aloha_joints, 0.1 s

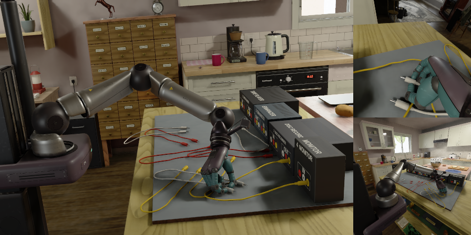R joints -31 76 -67 77 23 61 125, 592 -191 8, 29 -31 -91, -73 -68 1, 3, tips 18 33 106, 18 59 108, 6 44 74, -10 40 66, -22 39 59. Torso joints 707. Base. Camera 437 -1214 547, 2 96 -28, 100 -4 -8
[-0.538, 1.334, -1.161, 1.347, 0.410, 1.062, 2.187, 0.03, 0.018, 0.033, 0.106, 0.018, 0.059, 0.108, 0.006, 0.044, 0.074, -0.010, 0.040, 0.066, -0.022, 0.039, 0.059, 0.707, 0.000, 0.000, 0.000]

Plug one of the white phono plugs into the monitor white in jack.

[-0.535, 1.338, -1.159, 1.346, 0.412, 1.059, 2.188, 0.00, 0.018, 0.036, 0.106, 0.019, 0.054, 0.108, 0.006, 0.044, 0.074, -0.010, 0.040, 0.066, -0.021, 0.039, 0.059, 0.706, 0.000, 0.000, 0.000]
